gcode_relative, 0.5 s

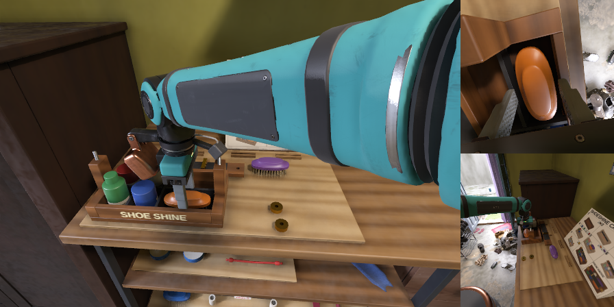R 424 614 874, 1 0 -100, -95 -30 -1, 54. Camera 98 366 1245, 77 32 -55, 38 -92 -1

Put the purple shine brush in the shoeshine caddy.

G91 G1 X28.7 Y-18.7 Z93.4
